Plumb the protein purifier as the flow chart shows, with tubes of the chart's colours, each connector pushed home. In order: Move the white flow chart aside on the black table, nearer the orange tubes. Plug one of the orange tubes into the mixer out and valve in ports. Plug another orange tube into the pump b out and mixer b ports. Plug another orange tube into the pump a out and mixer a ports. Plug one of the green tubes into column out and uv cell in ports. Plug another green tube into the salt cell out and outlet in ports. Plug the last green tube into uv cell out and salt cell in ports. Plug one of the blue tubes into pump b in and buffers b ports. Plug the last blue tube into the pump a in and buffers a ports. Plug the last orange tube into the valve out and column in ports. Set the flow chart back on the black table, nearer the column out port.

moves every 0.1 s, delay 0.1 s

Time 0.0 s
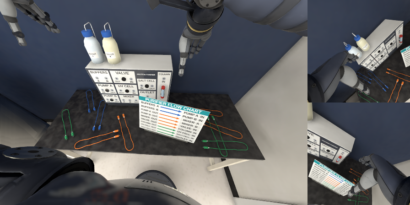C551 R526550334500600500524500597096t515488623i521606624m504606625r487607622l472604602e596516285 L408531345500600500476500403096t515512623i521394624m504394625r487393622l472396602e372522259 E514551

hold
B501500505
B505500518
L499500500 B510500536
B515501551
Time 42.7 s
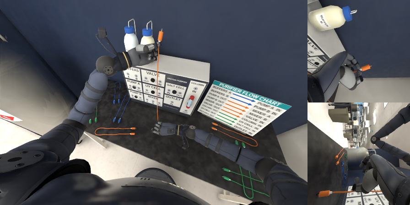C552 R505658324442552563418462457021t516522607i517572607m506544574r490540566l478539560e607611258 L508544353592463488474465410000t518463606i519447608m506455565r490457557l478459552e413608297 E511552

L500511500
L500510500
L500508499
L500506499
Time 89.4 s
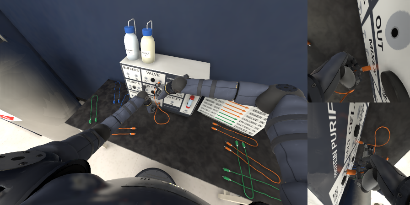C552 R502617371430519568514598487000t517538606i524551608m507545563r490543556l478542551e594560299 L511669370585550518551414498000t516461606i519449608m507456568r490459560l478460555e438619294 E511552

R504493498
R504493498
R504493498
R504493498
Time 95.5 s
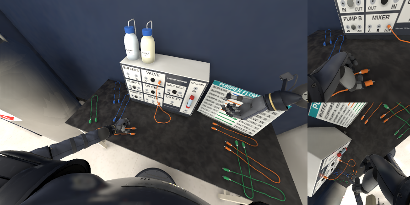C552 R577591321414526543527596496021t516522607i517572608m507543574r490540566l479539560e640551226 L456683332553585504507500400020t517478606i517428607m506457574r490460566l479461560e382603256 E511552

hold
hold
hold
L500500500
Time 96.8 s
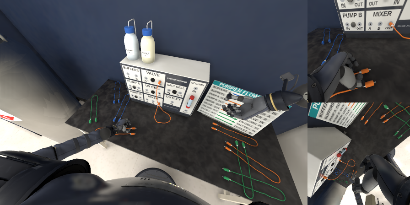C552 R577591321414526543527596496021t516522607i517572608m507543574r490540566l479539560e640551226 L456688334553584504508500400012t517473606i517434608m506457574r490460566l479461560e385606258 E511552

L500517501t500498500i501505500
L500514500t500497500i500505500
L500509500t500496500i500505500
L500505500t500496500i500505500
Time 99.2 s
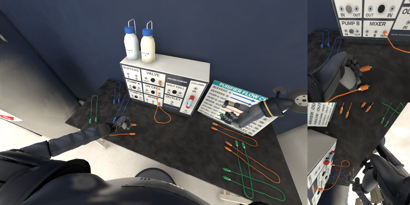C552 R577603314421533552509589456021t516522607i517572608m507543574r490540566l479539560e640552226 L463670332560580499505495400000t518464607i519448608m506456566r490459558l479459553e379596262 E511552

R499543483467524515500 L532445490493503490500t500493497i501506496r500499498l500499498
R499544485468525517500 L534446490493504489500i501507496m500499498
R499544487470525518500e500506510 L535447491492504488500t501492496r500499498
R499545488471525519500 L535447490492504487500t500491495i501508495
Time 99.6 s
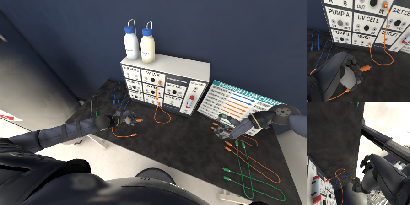C552 R576623308433542560467556424021t516522607i517572608m507543574r490540566l479539560e640555230 L478646328571569488499484401000t518464606i519448608m506455563r490458556l478458551e376589269 E511552

R499546489471525521500 L535448491492504487500m500500499
R499548489472524522500 L536449492491505487500
R500548489473523523500 L537448493491505486500e509500522
R500547489475522523500 L538448493490504485500e512504522
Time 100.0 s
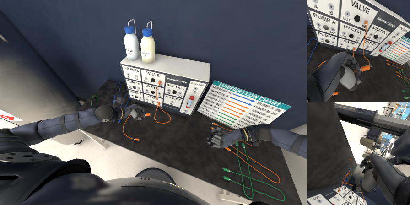C552 R576644303441549564430506429021t516522607i517572608m507543574r490540566l479539560e639563236 L494623324582552475488473404000t517464606i519448608m506455563r490457556l478458551e379587277 E511552

R500540490478520521500 L538450494490504484500e516509522
R500531492482516518500 L538450494490505484500
R500519495486512514500 L539451494489505483500
R500510497490508510500 L540452494489505482500
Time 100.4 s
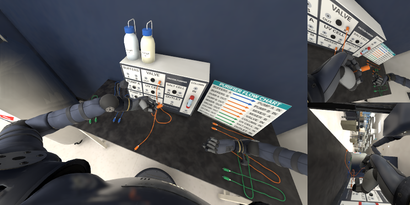C552 R576657299442552563418468452021t516522607i517572608m507543574r490540566l479539560e636574240 L511600321589526463474463411000t517464606i519448608m506455563r490457556l478458551e387592287 E511552

R500504499495504505500 L540454495489505482500
L540457495489505483500
L540461494490504484500
R499499500500500500500 L539464493490504484500
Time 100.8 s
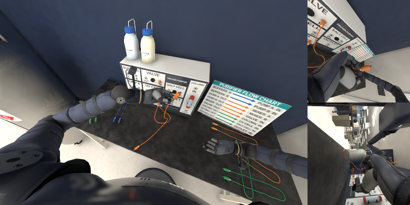C552 R577659299442552563418462456021t516522607i517572608m507543574r490540566l479539560e636575241 L528581318589497455458458420000t517464606i519448608m506455563r490457556l478458551e403601296 E511552

L539466493491504485500
L538468493491504486500t501494497i501506497e545514514
Re500498503 L539469493491503487500t501496498i501504498e547513511
L539471493492503487500m500500501r500500501
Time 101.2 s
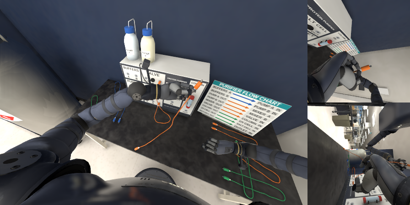C552 R576658299442552563418462457021t516522607i517572608m507543574r490540566l479539560e636575241 L545565315583472452444458428000t518464606i519448608m506455563r490457556l478458551e423607303 E511552

L539473494493503487500m500500502l500500501
L539474495493503489500
R500500499 L540475497494502491500t500494497i500505497
L539476500495501493500i501506497m500500499l501500500
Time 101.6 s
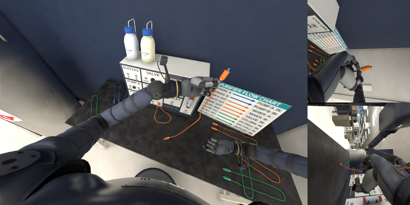C552 R576659299442552563418462456021t516522607i517572608m507543574r490540566l479539560e636575241 L561553313575454452434461435000t518464606i519448608m506455564r490457557l478458552e444611305 E511552

L537478506497500496500t500493496i501507496r499500499
L534481511t501492496l500500499
L527485517t501491495i502508495
L520490520t501491496r500499499e515479515
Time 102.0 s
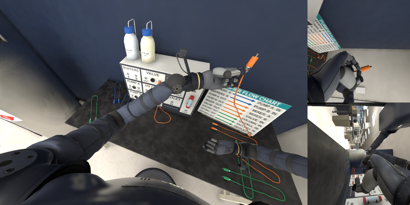C552 R576659299442552563418462456021t516522607i517572608m507543574r490540566l479539560e635575241 L576545318573450453433462437000t518464606i519448608m506455563r489458556l478458551e460605308 E511552

L512494520t501492496i502507496m500500499e507482513
L506497517t501495498i501504498
L503498512
L501499508t500496498m500500501r500501501l501500501
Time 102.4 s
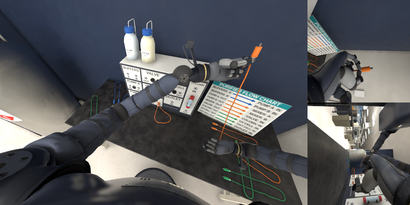C552 R576658299442552563418462456021t516522607i517572608m507543574r490540566l479539560e636575241 L580543325573450453433462436000t517464607i520448608m506455562r490457556l478458551e463599312 E511552

Lm500500502
hold
L500500500
hold
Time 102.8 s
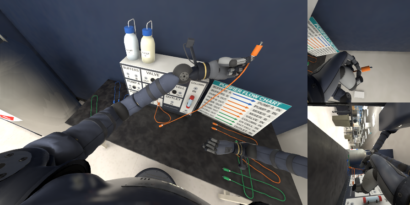C552 R576658299442552563418462456021t516522607i517572608m507543574r490540566l479539560e636575241 L580543326573450453433462436000t517464607i519448608m506455564r490458557l478458552e463599312 E511552

hold
hold
hold
R499500499
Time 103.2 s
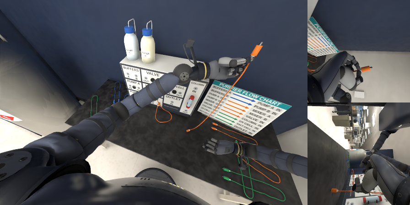C552 R576658299442552563418462456021t516522607i517572608m507543574r490540566l479539560e636575241 L580543326573450453433462436000t517464607i519448608m506455564r490458557l478458552e463599312 E511552

hold
hold
hold
hold
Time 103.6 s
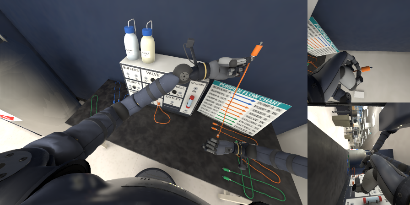C552 R576658299442552563418462456021t516522607i517572608m507543574r490540566l479539560e636575241 L580543326573450453433462436000t517464607i519448608m506455564r490458557l478458552e463599312 E511552

E495500
E476500
E445500
E414500
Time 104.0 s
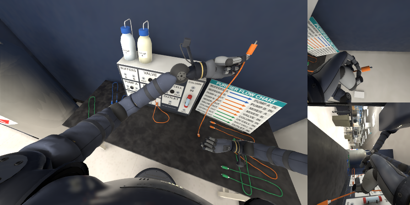C552 R570658305437552558422462450021t516522607i517572608m507543574r490540566l479539560e634575252 L572543332577450459439462431000t517464607i519448608m506455564r490458557l478458552e456599309 E506552

E395500
E397500
E419500
hold
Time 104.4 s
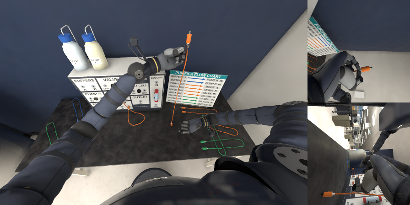C552 R534658327419552527450462422021t516522607i517572608m507543574r490540566l479539560e614575305 L524543352587450494472462412000t517464607i519448608m506455564r490458557l478458552e428599283 E482552

hold
hold
hold
hold
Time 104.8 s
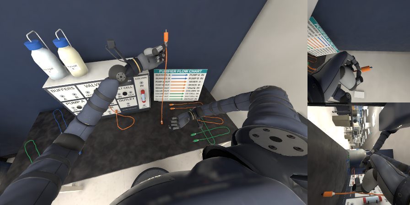C552 R526658329417552521456462419021t516522607i517572608m507543574r490540566l479539560e608575313 L515543353587450501479462410000t517464607i519448608m506455564r490458557l478458552e424599278 E478552

hold
hold
hold
hold
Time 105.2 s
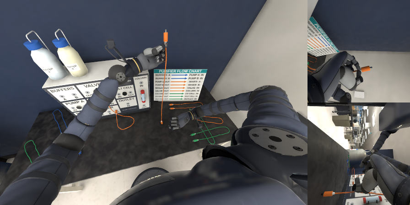C552 R526658329417552521456462419021t516522607i517572608m507543574r490540566l479539560e608575313 L515543353587450501479462410000t517464607i519448608m506455564r490458557l478458552e424599277 E478552

hold
hold
hold
hold
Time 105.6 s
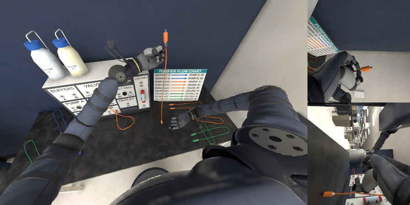C552 R526658329417552521456462419021t516522607i517572608m507543574r490540566l479539560e608575313 L515543353587450501479462410000t517464607i519448608m506455564r490458557l478458552e424599277 E478552

hold
hold
hold
hold
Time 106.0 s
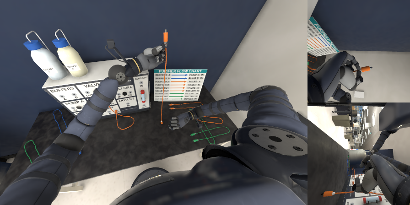C552 R526658329417552521456462419021t516522607i517572608m507543574r490540566l479539560e608575313 L515543353587450501479462410000t517464607i519448608m506455564r490458557l478458552e424599277 E478552

hold
hold
R500502503503495500500
R501506508506490500500
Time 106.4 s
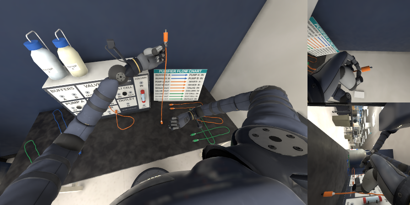C552 R526659329417552520458464417021t516522607i517572608m507543574r490540566l479539560e607575314 L515543353587450501479462410000t517464607i519448608m506455564r490458557l478458552e424599278 E478552

R501513516510485498500
R502521522513482497500
R502531526514483496500
R502538527513488496500 L499500500
